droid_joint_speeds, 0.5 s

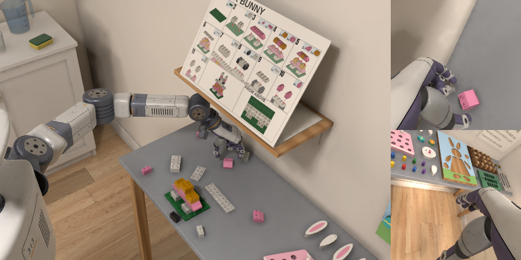R joints 68 62 -42 135 -112 102 -120, 444 -238 1027, 0 0 -100, 100 0 0, 96, tips 15 -12 123, 21 106 124, 4 106 125, -13 107 122, -28 104 102. L joints 58 65 -57 76 78 -53 -2, 629 481 847, 0 0 -100, -99 14 0, 40, tips 15 -9 124, 15 -84 125, 6 -44 74, -10 -40 66, -21 -39 59. Torso joints 622. Base. Camera 449 -612 1944, 4 75 -66, 100 -6 0

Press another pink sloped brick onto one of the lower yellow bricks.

[0.00, 0.00, 0.00, 0.00, 0.00, 0.00, 0.00, 0.00, 0.000, 0.000, 0.000, 0.000, 0.000, 0.000, 0.000, 0.000, 0.000, 0.000, 0.000, 0.000, 0.000, 0.000, 0.000, -0.10, -0.03, -0.01, -0.04, 0.01, 0.13, -0.05, 0.83, 0.000, -0.033, 0.000, 0.000, 0.043, -0.001, 0.000, 0.000, 0.000, 0.000, 0.000, 0.000, 0.000, 0.000, 0.000, 0.000, 0.000, 0.000, 0.000]
